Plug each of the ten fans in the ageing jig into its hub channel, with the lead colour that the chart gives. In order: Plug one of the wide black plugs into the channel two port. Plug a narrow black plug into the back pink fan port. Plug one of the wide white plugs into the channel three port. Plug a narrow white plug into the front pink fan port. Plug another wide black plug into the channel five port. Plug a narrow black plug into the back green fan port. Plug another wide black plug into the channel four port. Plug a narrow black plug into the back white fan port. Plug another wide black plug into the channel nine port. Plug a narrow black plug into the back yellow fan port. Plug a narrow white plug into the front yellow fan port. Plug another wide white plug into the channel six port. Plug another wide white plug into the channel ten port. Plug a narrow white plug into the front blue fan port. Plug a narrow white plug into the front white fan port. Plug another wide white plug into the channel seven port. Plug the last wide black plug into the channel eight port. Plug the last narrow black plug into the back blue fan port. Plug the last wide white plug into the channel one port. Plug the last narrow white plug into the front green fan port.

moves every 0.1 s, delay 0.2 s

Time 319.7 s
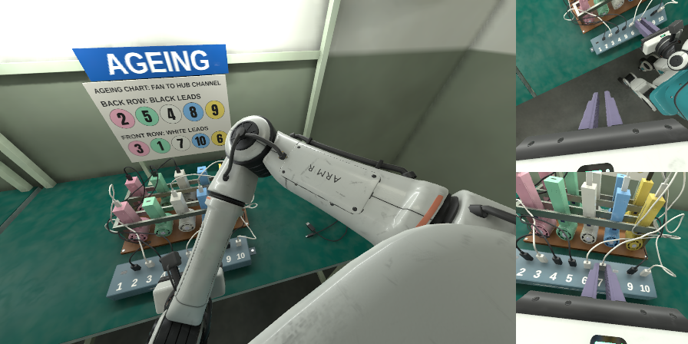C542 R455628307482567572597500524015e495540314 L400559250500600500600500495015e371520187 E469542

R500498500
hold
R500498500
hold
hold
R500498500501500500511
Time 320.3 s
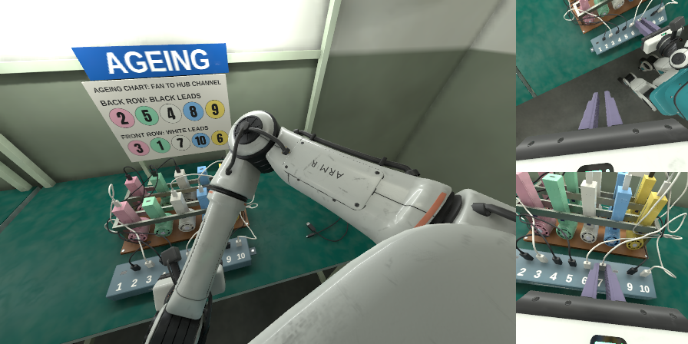C542 R455627307482570569597500524015e497539315 L400559250500600500600500495015e372520186 E469542

hold
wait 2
R500500499
hold
R501498498
R502495494
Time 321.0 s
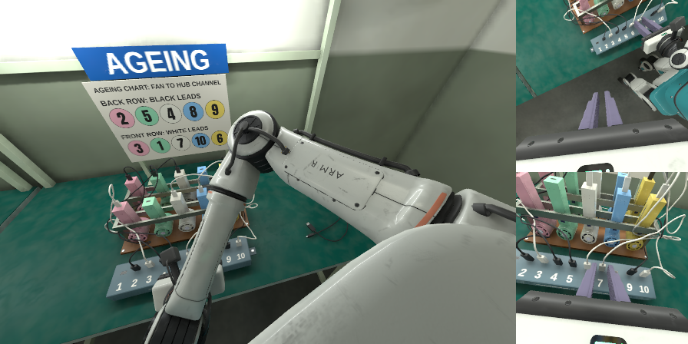C542 R455627307482569570597500524026e496539315 L400559250500600500600500495015e372520186 E469542

R503488490
R504479485499500500500
R508473485498500499500
R514472489496500499500
R522479498494501499500e515474510
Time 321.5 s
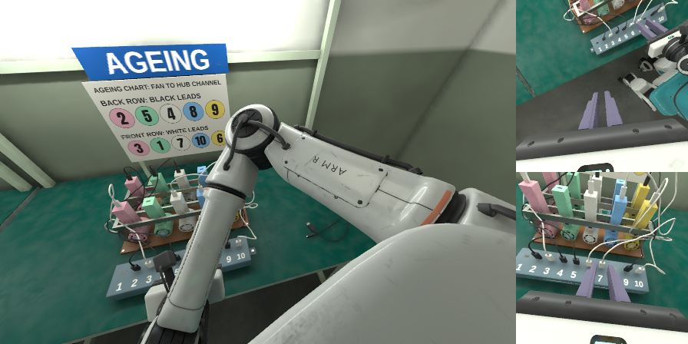C542 R457620302482570569597500525026e496536314 L400559250500600500600500495015e372520186 E469542

R530492508493501498500e524475516
R531504514492500497500
R527515516492500497500
R518522516494500498500e527510518
R507525514497500499500e518519513
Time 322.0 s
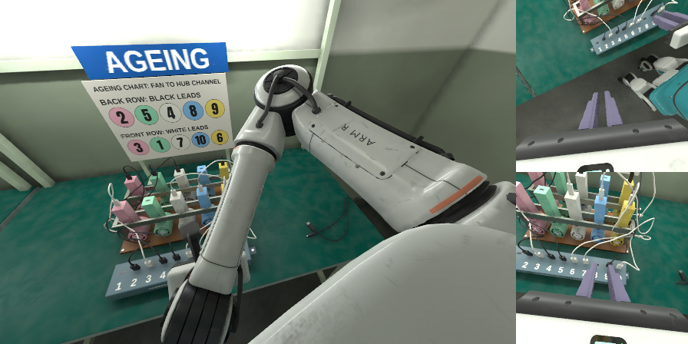C542 R471613304485579560597500525026e507525322 L400558250500600500600500495015e372520186 E469542

R500523513e509517507
R498518511499501500500e504508503
R498512508e503504502
R499507505e502503501
R500504503e501504500
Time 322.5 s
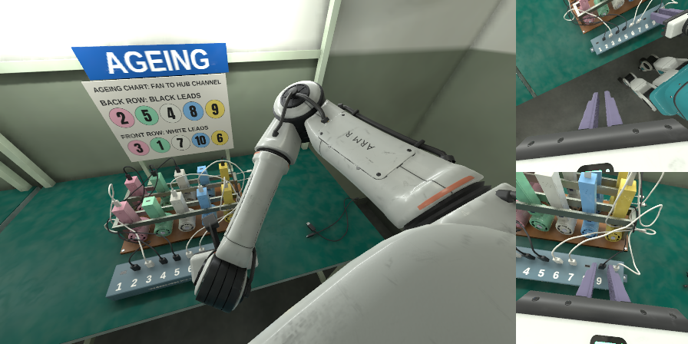C542 R473626311486582556597500524026e516532328 L400559250500600500600500495015e372520186 E469542

hold
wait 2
R500500500500500500474
hold
hold
R501501500
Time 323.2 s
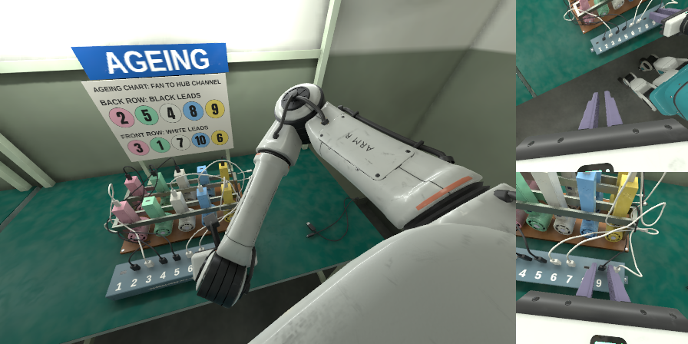C542 R473627312486582556597500524026e516533329 L400559250500600500600500495015e372520186 E469542

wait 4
R501501500
R500501500
hold
hold
hold
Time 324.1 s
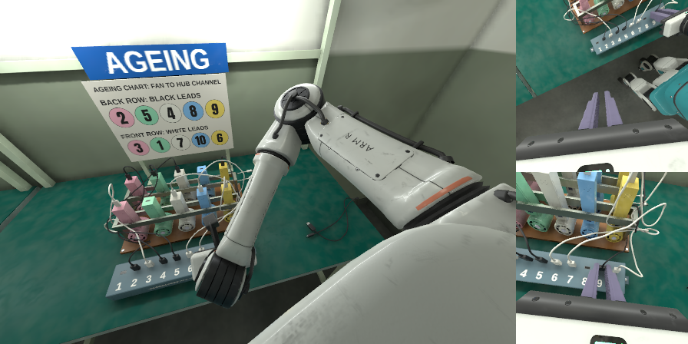C542 R473627312486582556597500524015e516533329 L400559250500600500600500495015e372520186 E469542

hold
R500503499
R500506498
R500509498
R500511499
R501511499
R501511499497499499500
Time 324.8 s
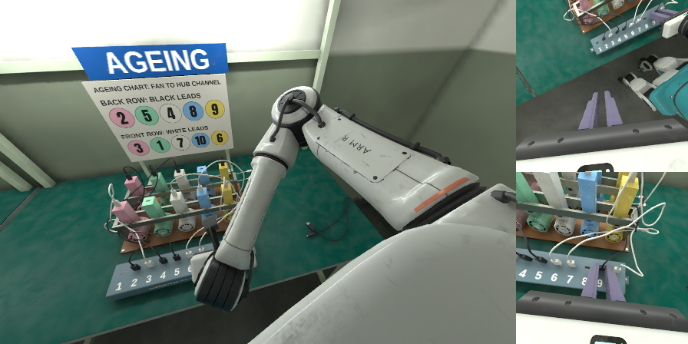C542 R473627312486580558597500523015e515534329 L400559250500600500600500495015e372520187 E469542

R501508499
R501505499
R501502499
R501499499
hold
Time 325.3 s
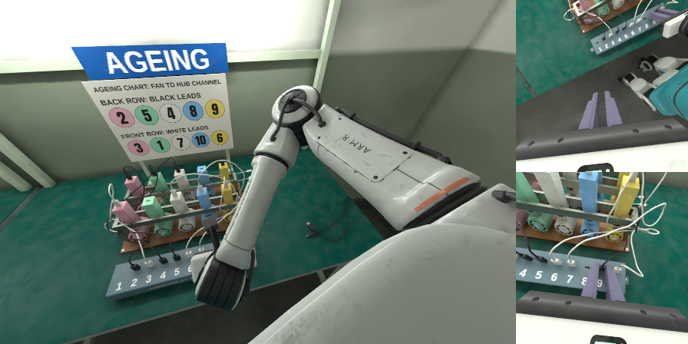C542 R473627312486581557597500524015e515533328 L400559250500600500600500495015e372520186 E469542

hold
R501499498500500500513
hold
hold
hold
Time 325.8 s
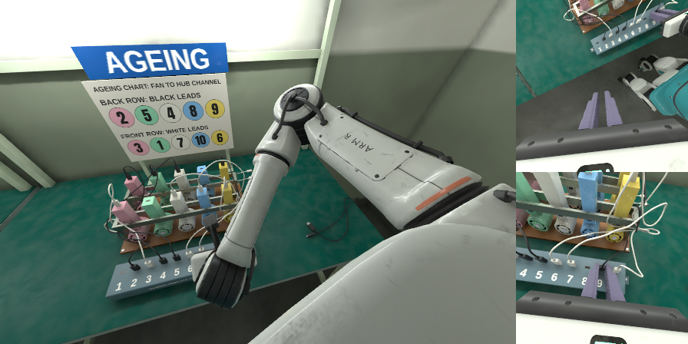C542 R473627312486581556597500524015e516533329 L400558250500600500600500495015e372520186 E469542

R499498500
R500495498
R502490494
R503481489498503499500
R505473486496507499500
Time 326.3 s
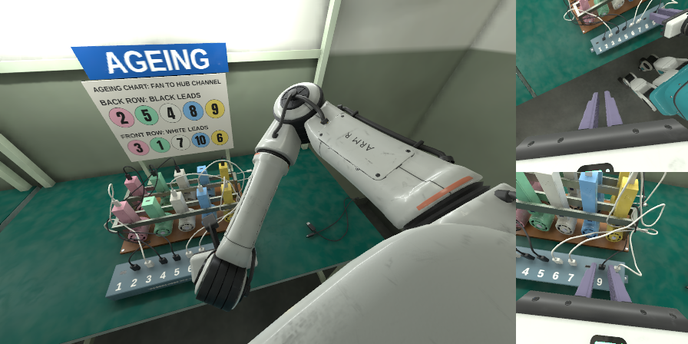C542 R473625311486582556597500524028e516532329 L400559250500600500600500495015e372520186 E469542

R510470488493514499500
R516472491490521499500
R523478496486528500500
R530485501483534502500
R534491504481536504500
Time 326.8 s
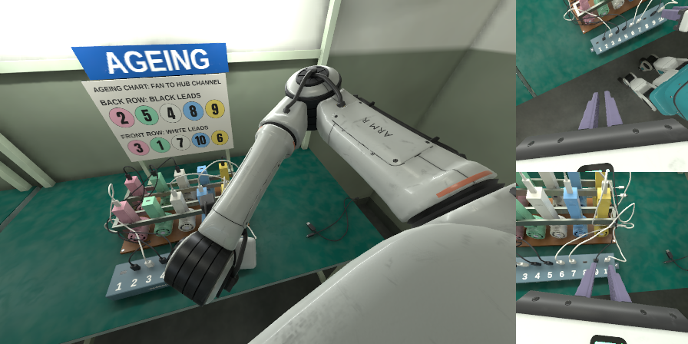C542 R479611305500589546600501499028e520526330 L400559250500600500600500495015e372520186 E469542

R536494505482536506500
R536494506485537508500
R535494507488538510500
R534495510491539509500e573504488
R532497515494540508500
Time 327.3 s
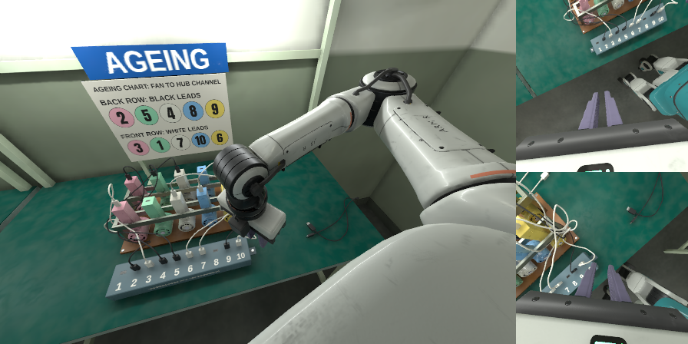C542 R498605307508599510575501434028e554528336 L400559250500600500600500495015e372520186 E469542

R527502521496541508500
R522507527497541508500
R516512532499540510500
R511515535501539513500
R509516537504538515500
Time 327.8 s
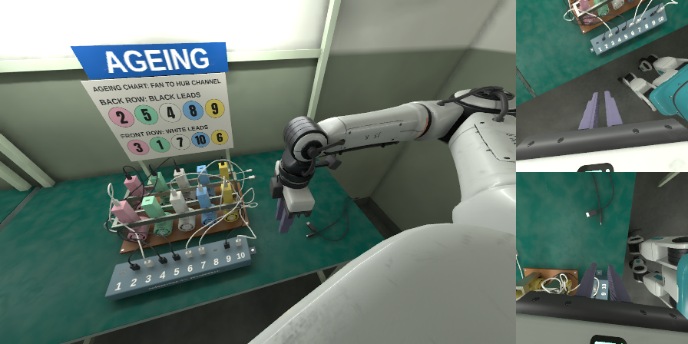C542 R513606318493600499506500400028e590533325 L400558250500600500600500495015e372520186 E469542

R509515539506537515500
R509515540508537514500
R510515540510535513500
R511513536510529511500
R510511531509523508500
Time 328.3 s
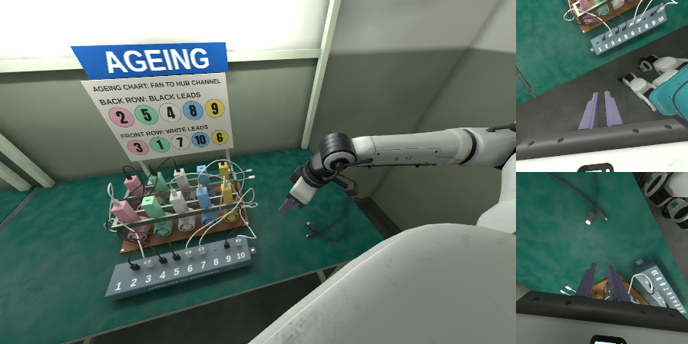C542 R519615340472593522437500422028e609538310 L400558250500600500600500495015e372520186 E469542

R507509523506515504500
R504506515503508502500
R502503507
hold
hold
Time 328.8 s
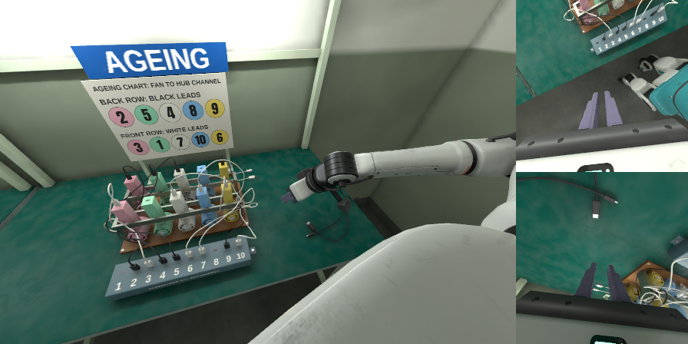C542 R523620353473587541416500446028e611539307 L400558250500600500600500495015e372520186 E469542

hold
B495500498
B483500493
B468500487
B456501481
B450501479
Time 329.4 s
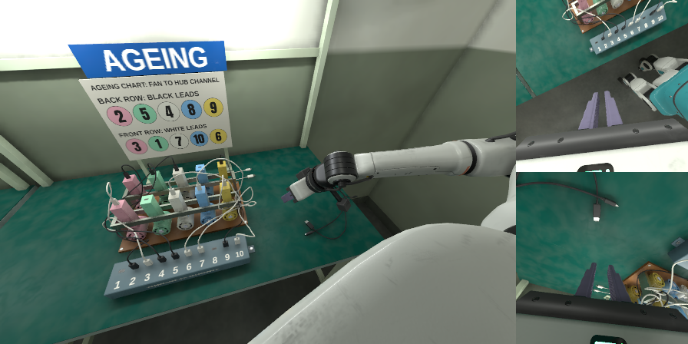C542 R523620352473587541416500445028e611539306 L400558250500600500600500495015e372520186 E469542

R501499500 B452501479
R500500500 B461501483
B475500489
B491500496
hold
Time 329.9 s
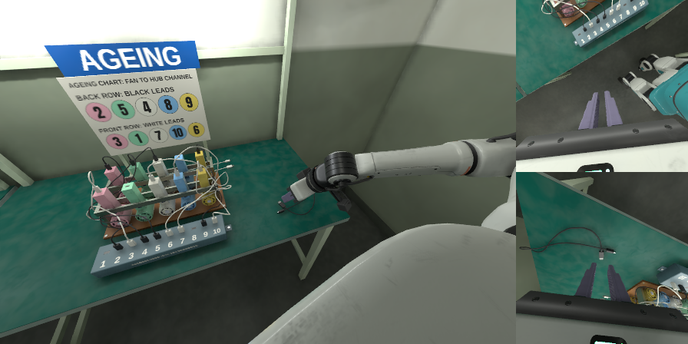C542 R523620353473587542416500445028e611540307 L400558250500600500600500495015e371520187 E469542

hold
hold
hold
hold
hold
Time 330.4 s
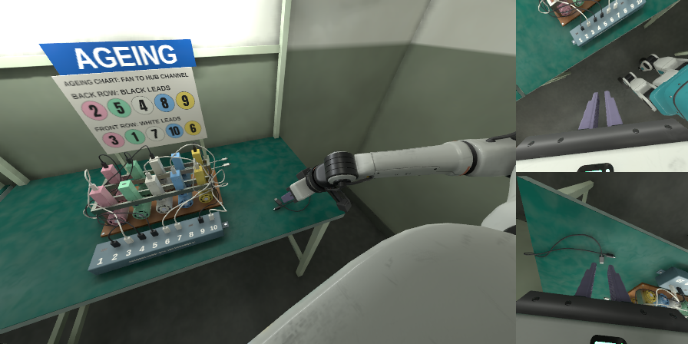C542 R523620353473587541416500445028e611539307 L400558250500600500600500495015e372520187 E469542

R497508506500498500500
R494517512500495500500
R491527516500492500500
R490533518500492500500
R492531514500494500500
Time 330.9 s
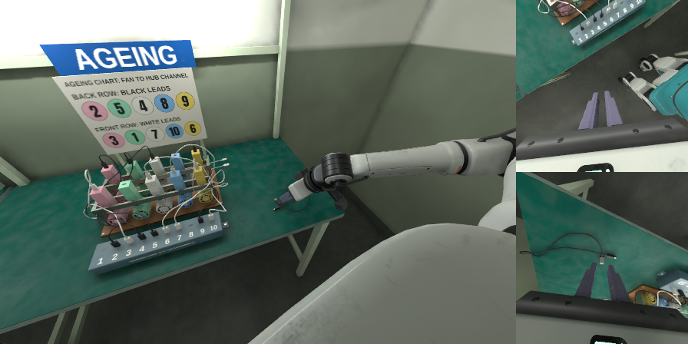C542 R522623356472587540418500442028e609540309 L400558250500600500600500495015e372520187 E469542

R495524508
R498515504
R500509500500499500500
R501506499
hold
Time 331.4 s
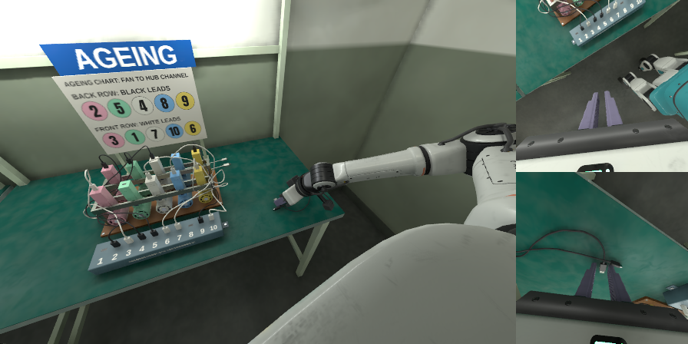C542 R518637362468587538424500435027e603544316 L400558250500600500600500495015e372520187 E469542

hold
hold
R502503498500500499472
hold
hold
hold
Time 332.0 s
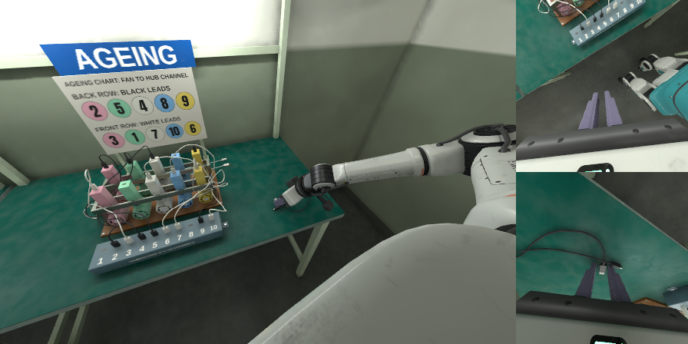C542 R518638362467587538424500435027e603544316 L400558250500600500600500495015e372520187 E469542

R502503499
hold
hold
hold
R500499500
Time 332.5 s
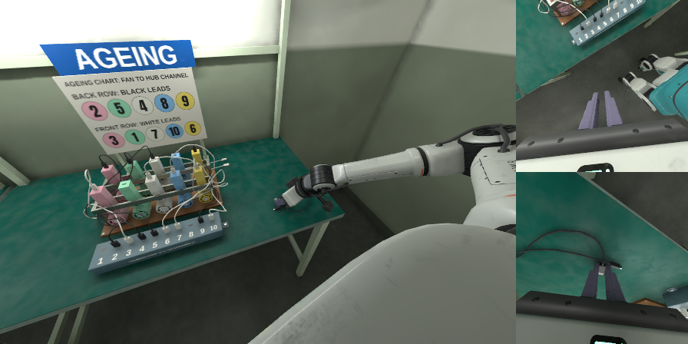C542 R518638362467587538425500434015e603545316 L400558250500600500600500495015e372520187 E469542

R497496500
R491489499499496500500
R486484498499491499500
R481482497499483498500
R477481496498476497500
R475480496497470494500e483490515
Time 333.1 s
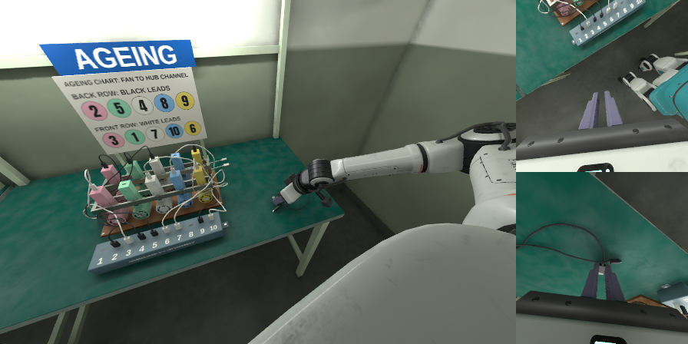C542 R514634361466587535429500430014e602544317 L400558250500600500600500495015e372520187 E469542

R475479496497466492500
R476477496498465491500
R477477496498465491500
R480479497498468491500
R483482498499473492500
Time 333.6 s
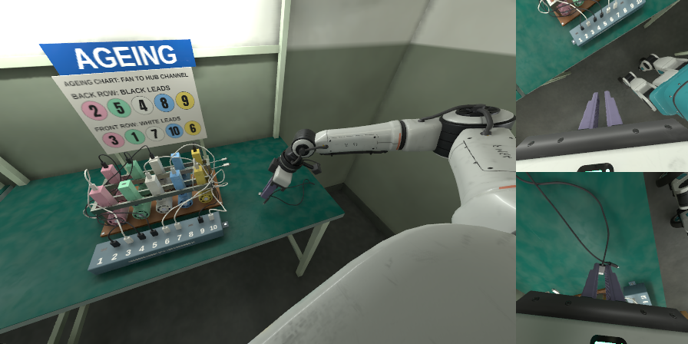C542 R501623359464593510479502402014e592539325 L400558250500600500600500495015e372520187 E469542

R487487499500480494500
R492492499500488496500
R497497500500495498500
R499499500
hold
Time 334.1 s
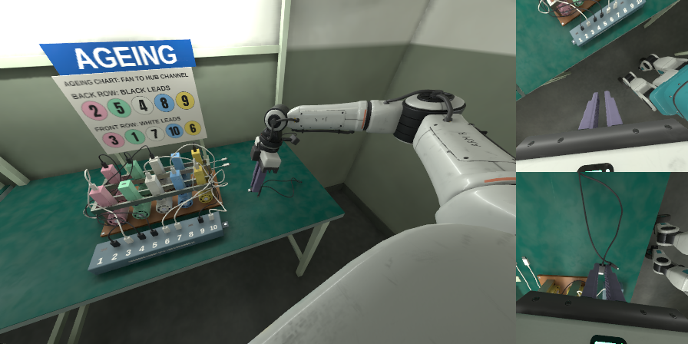C542 R493614358476597494523500403014e576536332 L400558250500600500600500495015e372520187 E469542

hold
hold
hold
hold
R500500500499500504500
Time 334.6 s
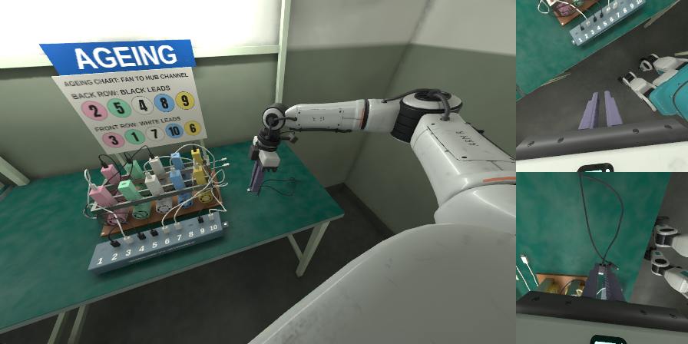C542 R492614358477597494524500403014e576536332 L400558250500600500600500495015e372520187 E469542

R500499501498501508500
R500498501497502515500
R498496500496503522500
R497494500494504527500
R495493500493504531500
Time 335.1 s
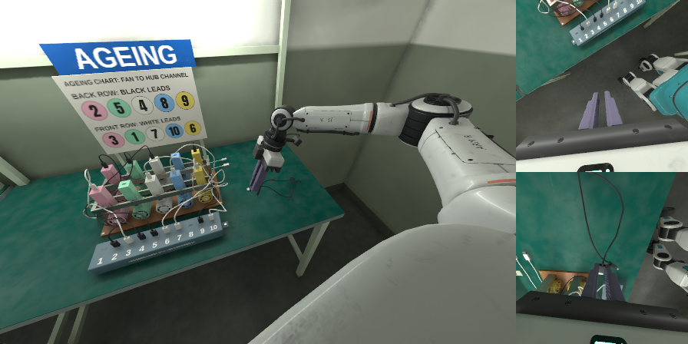C542 R492613359465593492523500403014e582538330 L400558250500600500600500495015e372520187 E469542

R493492501494504533500
R492490500495504532500
R492490500495503529500
R492491500496502525500e503516494
R493493499498502518500
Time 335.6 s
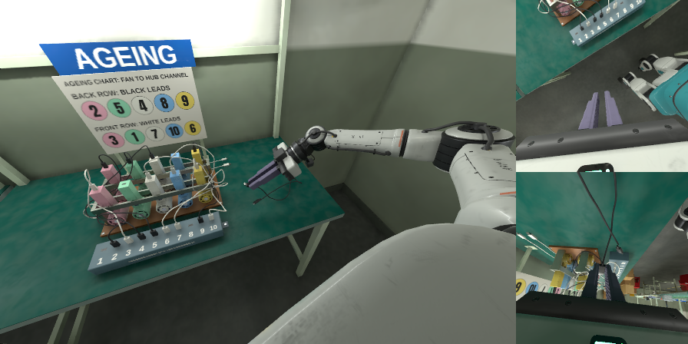C542 R489609358419558487516500401014e597547320 L400558250500600500600500495015e372520187 E469542

R495495499499501511500
R497498499499500506500
hold
R499499500
hold
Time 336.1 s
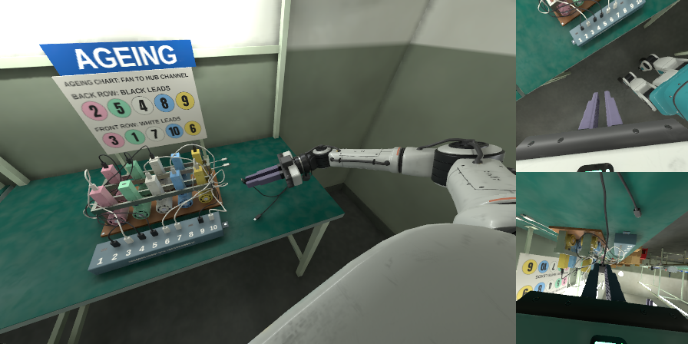C542 R486606358406531488513500401014e598554318 L400558250500600500600500495015e372520187 E469542

hold
hold
R504494502502498496500
R509486506504494492500
R516474510507488486500
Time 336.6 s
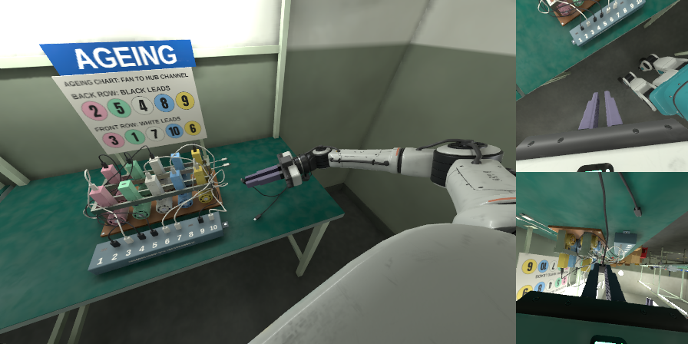C542 R486606358406531487513500401014e598554318 L400558250500600500600500495015e372520187 E469542

R523464515510483479500
R528454519512479473500
R531448522514476470500
R530445522517475469500e451456526
R527443520519475470500
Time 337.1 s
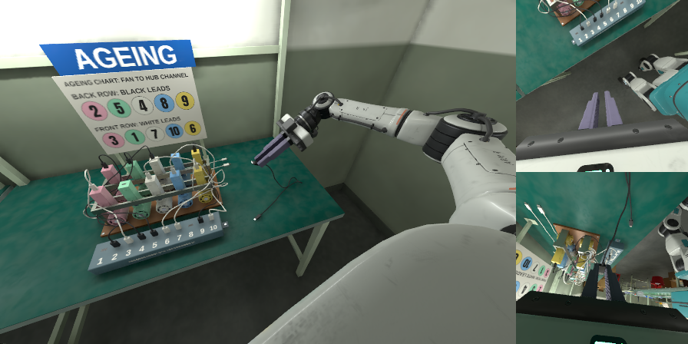C542 R498587366430565471543507410014e592543324 L400558250500600500600500495015e372520187 E469542

R523441517522475474500
R519442513524475478500
R516443510527474481500e483457494
R513444508529473483500e496454487
R508450504529473485500e506459483
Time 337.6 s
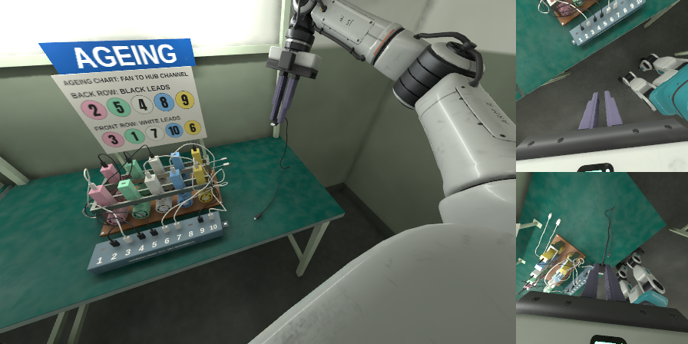C542 R511555376482597486582507443014e569518332 L400557250500600500600500495015e372519187 E469542

R503460499527475488500e514469481
R492480491523478491500e517483485
R481500482519481494500e517497492
R470519474516483498500e513505498
R462532469514484501500e508508501
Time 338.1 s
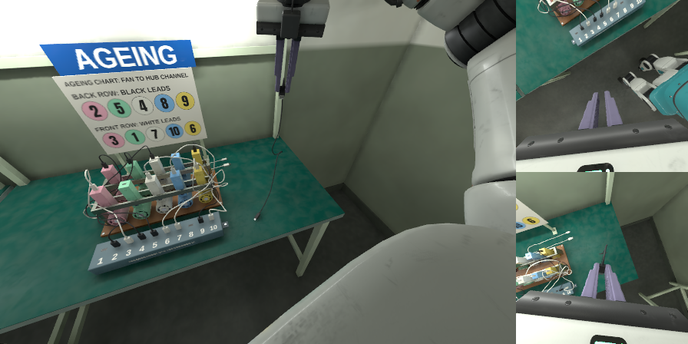C542 R511536374501594534599502490014e573500324 L400558250500600500600500495015e372520187 E469542

R460538466513484501500
R459539465513485501500
R459540466512487502500
R460541467511489502500
R461542469510492502500e457500510
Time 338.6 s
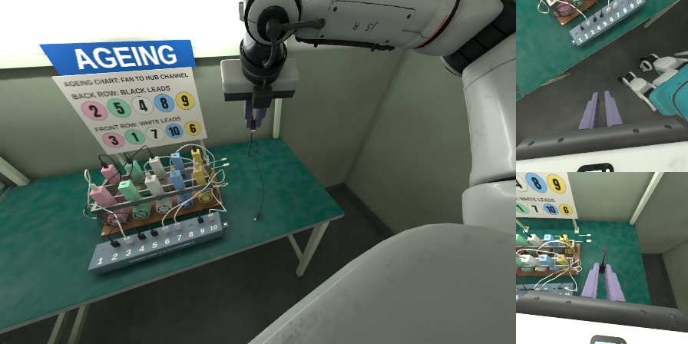C542 R490554357488581558598501519014e574503325 L400558250500600500600500495015e372520187 E469542

R461543471509495503500
R461543472509497503500
R462543472509498503500
R462543473508498504500
R462543474508498504500
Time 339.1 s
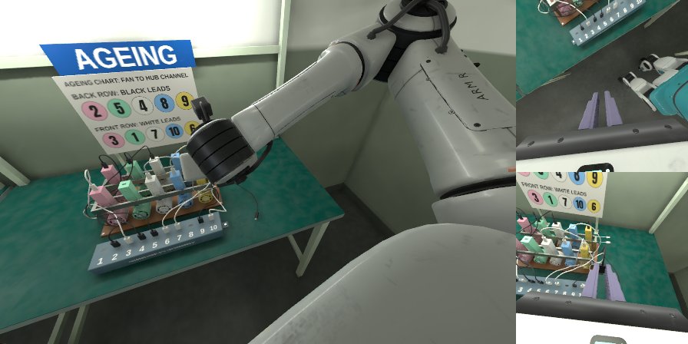C542 R469577340478567571595499530014e547506330 L400558250500600500600500495015e372520187 E469542

R464544476509498503500
R465544479508499503500
R469542486507499503500
R474540494506499502500
R481536502504499501500
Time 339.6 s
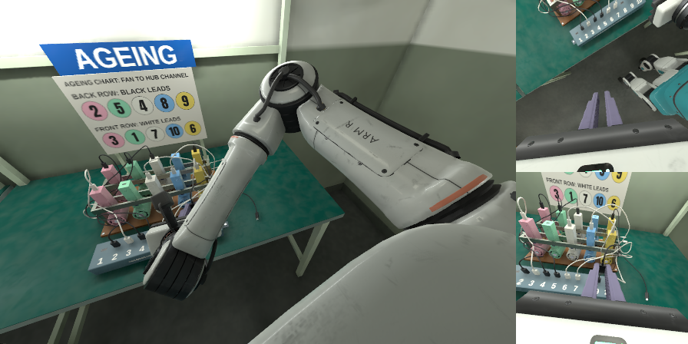C542 R448602327473553580595500532014e509524324 L400558250500600500600500495015e372520187 E469542

R487531508
R492525510500500500500
R496519507
R499511504
R500506502
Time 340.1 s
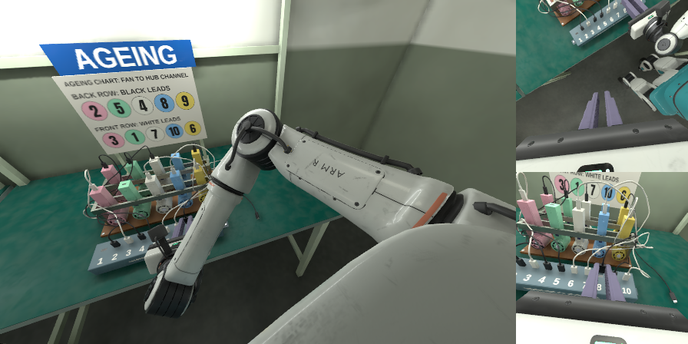C542 R440619329472548583595500533014e498539317 L400558250500600500600500495015e372520187 E469542

hold
hold
R500500500
hold
hold
